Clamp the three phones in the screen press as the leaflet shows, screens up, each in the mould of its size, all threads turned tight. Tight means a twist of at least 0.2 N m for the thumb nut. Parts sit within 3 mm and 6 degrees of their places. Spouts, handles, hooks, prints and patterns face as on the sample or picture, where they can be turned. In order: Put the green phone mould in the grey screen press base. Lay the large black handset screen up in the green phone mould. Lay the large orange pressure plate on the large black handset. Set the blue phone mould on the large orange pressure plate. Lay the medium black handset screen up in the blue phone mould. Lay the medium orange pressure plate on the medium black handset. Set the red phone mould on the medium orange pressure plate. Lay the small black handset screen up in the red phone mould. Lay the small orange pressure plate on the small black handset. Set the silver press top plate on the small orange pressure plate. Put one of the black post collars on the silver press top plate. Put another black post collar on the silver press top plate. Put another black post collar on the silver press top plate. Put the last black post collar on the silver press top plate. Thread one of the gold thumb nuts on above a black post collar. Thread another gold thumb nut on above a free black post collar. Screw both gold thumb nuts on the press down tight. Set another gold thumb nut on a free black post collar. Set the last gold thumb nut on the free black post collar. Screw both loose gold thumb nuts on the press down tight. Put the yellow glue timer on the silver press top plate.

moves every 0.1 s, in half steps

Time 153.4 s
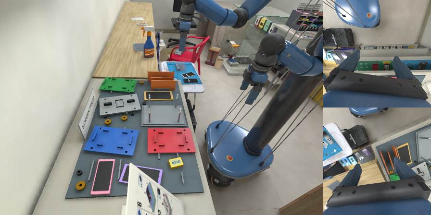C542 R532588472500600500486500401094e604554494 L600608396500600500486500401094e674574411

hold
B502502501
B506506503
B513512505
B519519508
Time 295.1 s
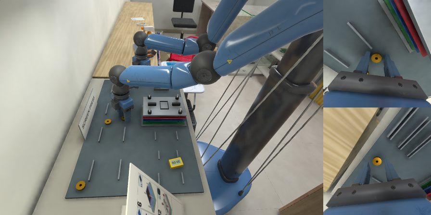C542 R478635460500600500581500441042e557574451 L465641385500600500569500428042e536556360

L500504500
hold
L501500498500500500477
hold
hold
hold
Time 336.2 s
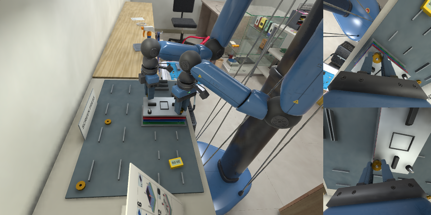C542 R492623405500600500541501409027e564575438 L528622382500600500417500444027e593578339

hold
hold
R502500501500506500510 L502500501500506500510
hold
hold
hold
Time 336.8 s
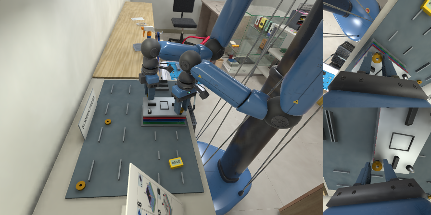C542 R492623405500600500539500408037e564575438 L528622382500600500416500445037e593578339

hold
hold
R498486499 L498484499
R500464500 L498460499
R505458504 L494448499500498500500
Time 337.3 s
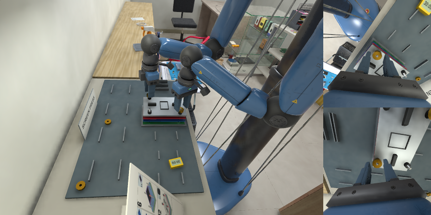C542 R492618405499600500539500408037e564575438 L527617382500600500415500447037e593578339

R512468512500502500500 L480452499499496502500
R525478532500506500500 L456468499503490504500
R542486556500512500500 L427488496505482504500
R555492571500518500503 L404502496504478506500
R558494577500520500500 L398508495505476507500
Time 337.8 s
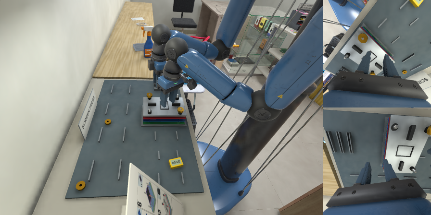C542 R503613419499600500528500404037e573577444 L509612381496600503424499435037e582577345

R560494578501520498500 L396512494505474507500
R562494579501520498500 L396516494505474509500
R559496575500520500500 L397518492505474509500
R554496568501518498500 L399520493505474509500
R543506554501514498500 L398520495506474510500
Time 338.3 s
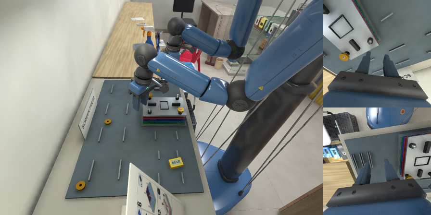C542 R519612439500600500511500401040e593577449 L481617380488599506443498418037e564573350

R525526535501508498500 L396520494506474510500
R512530517502504501500 L397520492505474509500
R502516505502502501500 L397520492505474509500
R500504500 L402526492506476510500
L413538496506476510500
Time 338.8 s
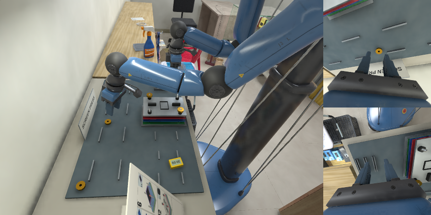C542 R521616442500600500507500400040e598577449 L453623378479597507464499407037e544564353

L437550496505480507500
L465558499502486505500
L487548500500492504500
L497526501501496503500
hold
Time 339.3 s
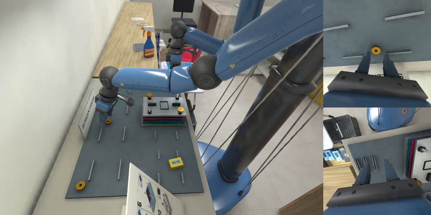C542 R521616442500600500507500400040e598577449 L446634377475597507473500404037e535557354

hold
hold
hold
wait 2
L502512505500502500500
L500524509
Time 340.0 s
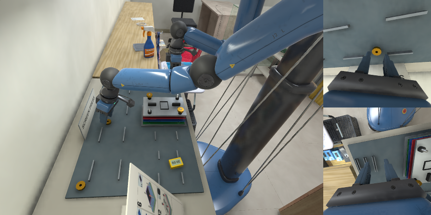C542 R521616442500600500507500400040e598577449 L446637378475597507473500404037e535557355

L498524508500502500500
L501518503
L500516500
L500514500
hold
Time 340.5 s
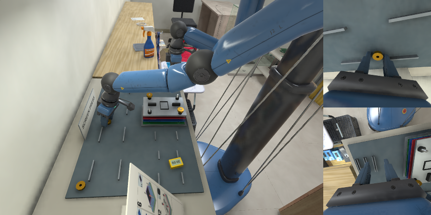C542 R521616442500600500507500400040e598577449 L446641379475597507472500404037e532554356

L501502498
L501500498500500500481
hold
hold
hold
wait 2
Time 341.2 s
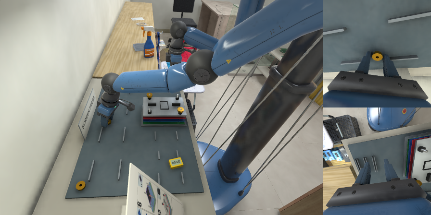C542 R521616442500600500507500400040e598577449 L446641378475597507472500404033e532554356

hold
hold
hold
hold
L500488500
L504474502
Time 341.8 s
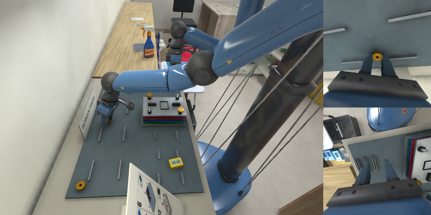C542 R521616442500600500507500400040e598577449 L446640378475597507472500404027e533555355

L519458502
L539448503
L562448501
L579454503
L587458504
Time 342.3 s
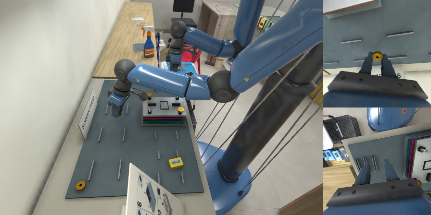C542 R521616442500600500507500400040e598577449 L461627379475596507472500404027e550567352

L589462505
R500500500 L589464503
L588466503
L585466503
L580470505
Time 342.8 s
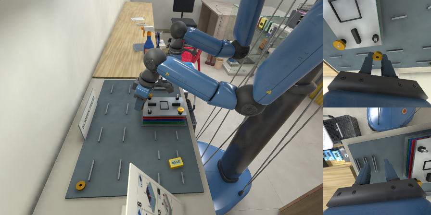C542 R521616442500600500507500400040e598577449 L485616380475596507472500404027e571575348

L561482503
L539494503
L517500502
L504502500
hold
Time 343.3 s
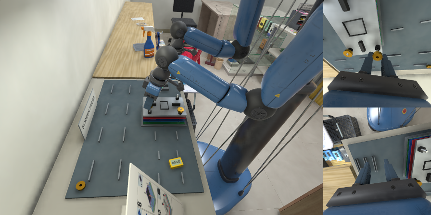C542 R521616442500600500507500400040e598577449 L492615380475597507472500404027e578577346

hold
hold
hold
hold
hold
L502506501
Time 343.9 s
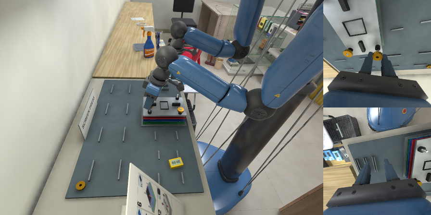C542 R521616442500600500507500400040e598577449 L492615380475597507472500404027e578577346

L502510501
L502510501
L502510501
L503510499
L501508498
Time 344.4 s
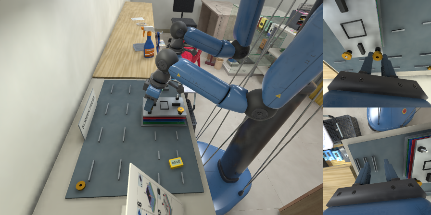C542 R521616442500600500507500400040e598577449 L493618381475597507472500404027e579577345

L500506500
hold
hold
hold
L500506500
L500512500
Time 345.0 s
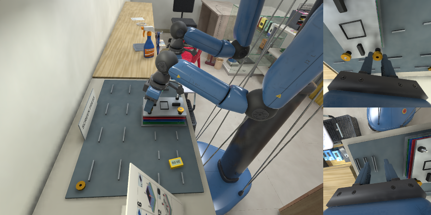C542 R521616442500600500507500400040e598577449 L493620381475597507472500404027e579577345

hold
hold
L502502501500500500511
hold
hold
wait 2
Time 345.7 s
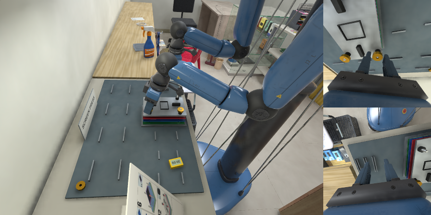C542 R521616442500600500507500400040e598577449 L493621381475597507472500404038e580577345

hold
L500494500
L501474498
L497456496
L489464486500498500500
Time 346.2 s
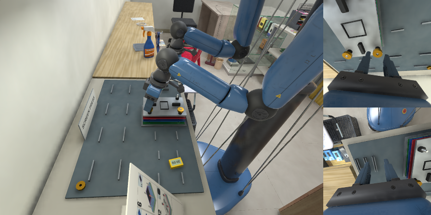C542 R521616442500600500507500400040e598577449 L493616380475597507472500404038e579577346

L479482470500496500500
L460500445499490502500
L445514425501484503504
L438518412500482504500
L437518410498482504500
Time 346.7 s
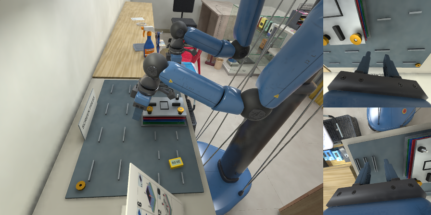C542 R521616442500600500507500400040e598577449 L481616364473596505483500402038e573576344

L437520410498482504500
L436520411500482504500
L436520411500482504500
L436520411498480504500
L438520412498480504500
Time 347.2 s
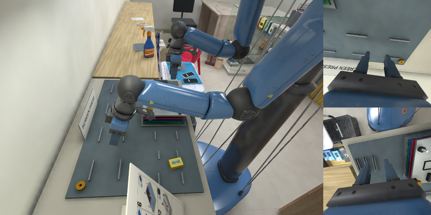C542 R521616442500600500507500400040e599577449 L463622339470595500500500400042e561572340

L438518412500482504500
L437518410500482504500
L438520412498482504500
L441518416498482504500
L446518423498484504500
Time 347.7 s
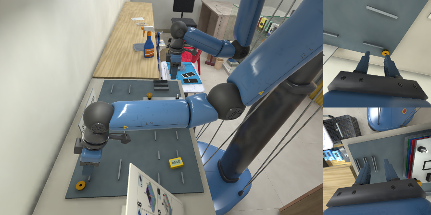C542 R521616442500600500507500400040e599577449 L446628314468594494517500402042e544564332

L460530445499488502500
L476538471499492502500
L492526489
L499508497
hold
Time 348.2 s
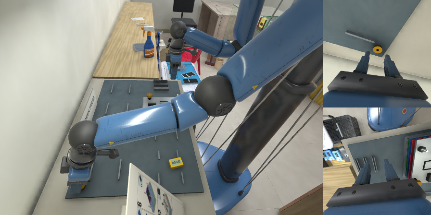C542 R521616442500600500507500400040e598577449 L440634306467594492524500403042e535557328

hold
hold
hold
hold
L501514503
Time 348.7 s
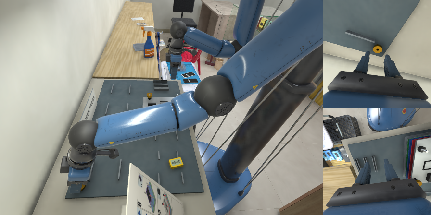C542 R521616442500600500507500400040e598577449 L440635306467594492524500403042e535557328

L501526503
L499524502
L500518500
L500514500
L500512500
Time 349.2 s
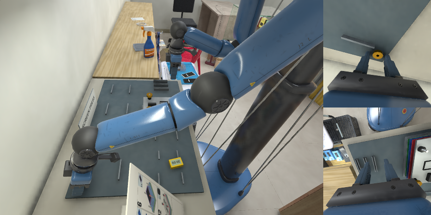C542 R521616442500600500507500400040e598577449 L440641306467594492524500403042e532555327

L502508501
hold
hold
L500500500502500501476
hold
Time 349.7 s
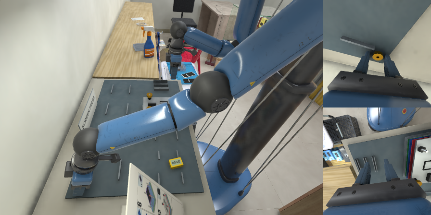C542 R521616442500600500507500400040e598577449 L440641307467594492524500403042e531554327

L501498498500500500500
L500498500
hold
hold
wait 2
L500488500
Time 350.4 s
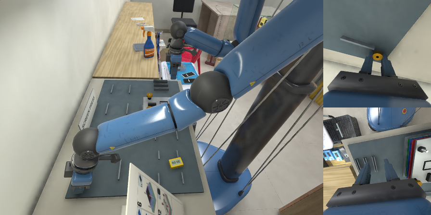C542 R521616442500600500507500400040e598577449 L440641307467594492524500403026e532554327

L502472501
L505450507500504500500
L514430518500506500500
L531426537500510500500
L546434556500512500500
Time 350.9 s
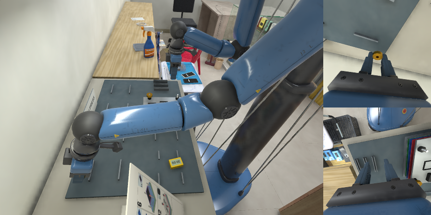C542 R521616442500600500507500400040e598577449 L444627311466594494519500402026e542562330

L557448570500514500500
L561460576500514500500
L564472578501514498500
L565480581501514498500
L565484581501514498500
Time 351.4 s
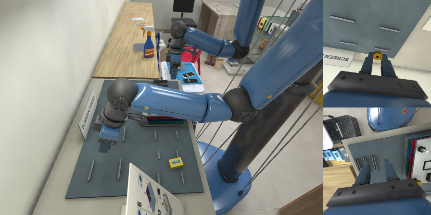C542 R521616442500600500507500400040e598577449 L461616331466594498506500400026e560572338

L565488581500514500500
L567492581500514500500
L567496581501514498500
L565496581503512499500
L567498581502512501500
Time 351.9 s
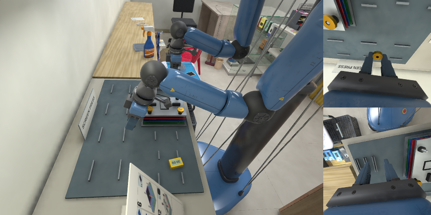C542 R521616442500600500507500400040e598577449 L479614354466594502494500400026e577577342

L566500583500514500500
L567500581501514498500
L565500581501514498500
L565500581500514500500
L567502581500514500500
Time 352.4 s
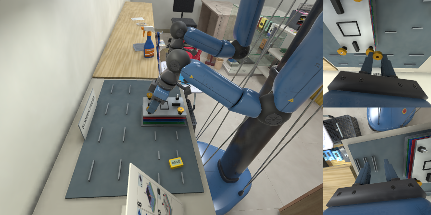C542 R521616442500600500507500400040e598577449 L498613376466594506481499402026e589578341

L567502581503514499500
L567500581503514499500
L565500581501514498500
L565500581500514500500
L563500577500512500500
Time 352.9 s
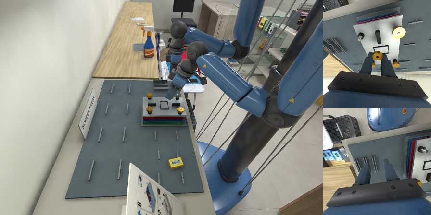C542 R521616442500600500507500400040e598577449 L517614399467594510468499405026e592578339

L548504561501508498500
L531508542503506499500
L515508520
hold
hold
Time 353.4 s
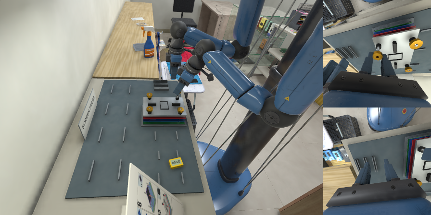C542 R521616442500600500507500400040e598577449 L524615408468594513464500407026e592578340

hold
hold
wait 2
L500506500498510499500
L502510501498518499500
L502510501500512500500
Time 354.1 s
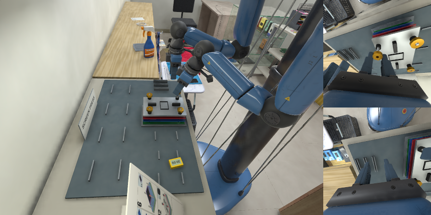C542 R521616442500600500507500400040e598577449 L524616408469594514458500409026e592578340

L500510500
L500510500
L501510498
hold
hold
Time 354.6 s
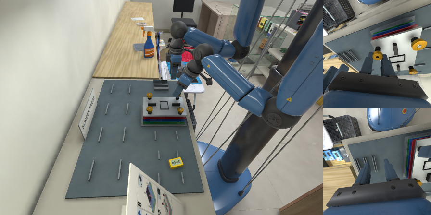C542 R521616442500600500507500400040e598577449 L524619408469594515456500410026e593578339

hold
L502506501
L502512501
L500510500
hold
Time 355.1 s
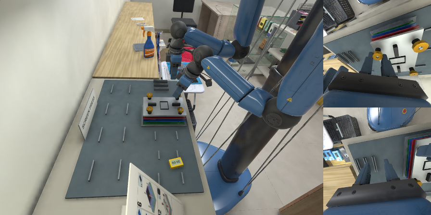C542 R521616442500600500507500400040e598577449 L524620408469594515456500410026e593578339

hold
L500502500500502500511
hold
hold
hold
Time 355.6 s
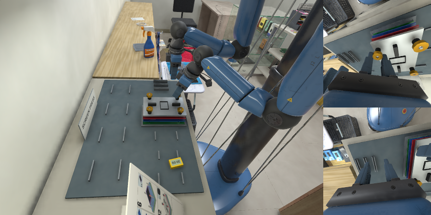C542 R521616442500600500507500400040e598577449 L524620408469594515455500410033e593578339

hold
hold
L500494500
L500474500
L498456499500498500500
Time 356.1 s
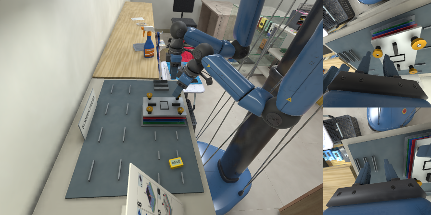C542 R521616442500600500507500400040e598577449 L524618408469594515455500410037e593578339

L492460494504490497500
L483476485505478494500
L473488478511448487500
L468492474518420482500
L467496468519406478500
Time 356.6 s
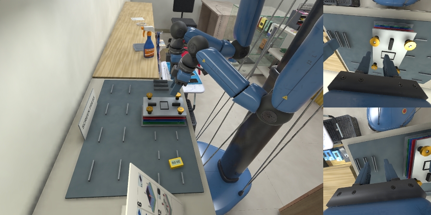C542 R521616442500600500507500400040e598577449 L518612403474596512503513401037e590578342

L465496467519400478500
L467498468518400482500
L467498468515400483500
L467498468513398482500
L466496470513398482500
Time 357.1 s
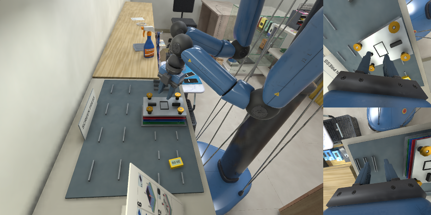C542 R521616442500600500507500400040e598577449 L509611394482598506579518442037e582577347

L467496468511398483500
L467498468507398486500
L467498468506398487500
L467498468506398487500
L466498470503398488500
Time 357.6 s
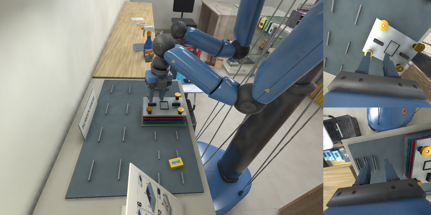C542 R521616442500600500507500400040e598577449 L499611385494600502589504545037e572575350

L467500471502400487500
L476514477500422491500
L485528486498448495500
L495524493499474497500
hold
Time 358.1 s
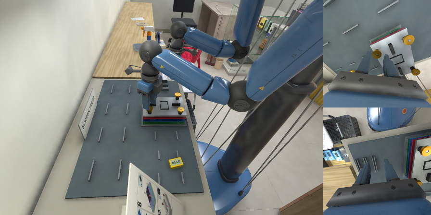C542 R521616442500600500507500400040e598577449 L494615380500600500554500584037e566574351

hold
hold
hold
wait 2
R503498490500472500500 L500500500
R503496479500442500500
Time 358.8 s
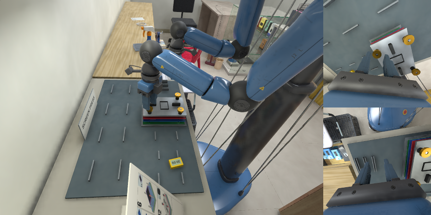C542 R521616441500600500516500401040e599577449 L494615380500600500554500584037e566574351

R504494473500422500500
R504494469500408500500
R506494465500402500500
R506494465500400500500
R504494464500400500500
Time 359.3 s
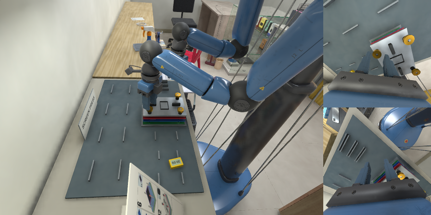C542 R523615433500600500586500449040e598577451 L494615380500600500554500584037e566574351

R503494466500400500500
R505494467498400499500
R506494465498400499500
R504494464500400500500
R505494467500400500500
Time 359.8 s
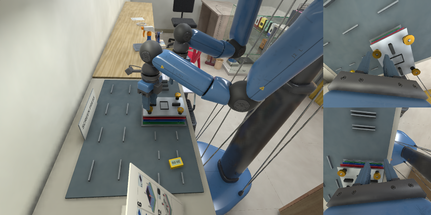C542 R524613423500600500591500542040e595577452 L494615380500600500554500584037e566574351

R505494467500400500500
R506494465500400500500
R504492464500400500500
R504494464499400502500
R506496465499400502500
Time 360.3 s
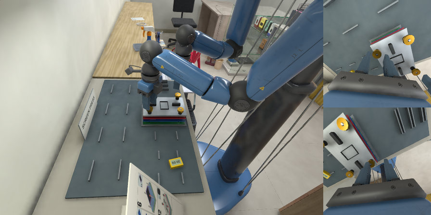C542 R525611413499600500517500598040e591578452 L494615380500600500554500584037e566574351

R505498467500406500500
R503512475501428498500
R503524486499452497500
R503520495498476499500
R501508498500494500500
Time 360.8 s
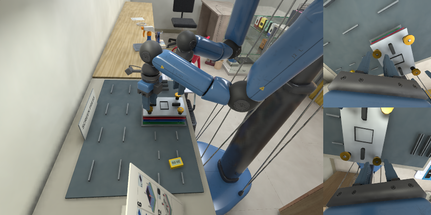C542 R526615407500600500460500592040e589578451 L494615380500600500554500584037e566574351

hold
hold
hold
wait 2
R502514501 L502514501
R503528499 L502528501
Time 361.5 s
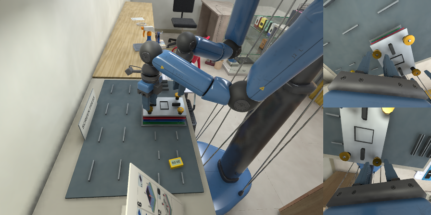C542 R526616407500600500459500591040e590578451 L494616380500600500554500584037e567574350

R503528499 L502528501
R500520500500498500479 L502520501500500500481
R500510500 L500512500
hold
hold
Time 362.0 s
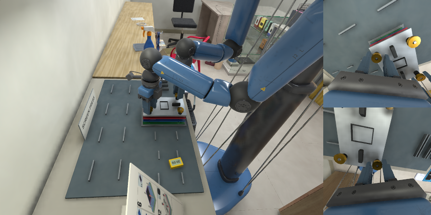C542 R526621407500600500459500591026e591578452 L494621380500600500554500584036e567574350

hold
L504498502
R501500498499508502500 L504498502500508500500
R501500498499548502490 L504498502500548500500
R500500500500590500500 L504498502500588500490
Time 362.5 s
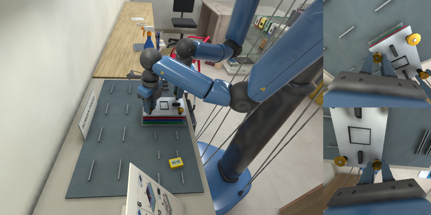C542 R526621407500600500473500596026e591578452 L494621380500600500567500575026e567574350

R500500500500606500500 L504498502500606500500
R500500500499610502500 L504498502500612500500
R500500500500610500500 L504498502500612500500
R500500500500610500500 L502498501500612500500
R500500500500610500500 L502498501500612500500
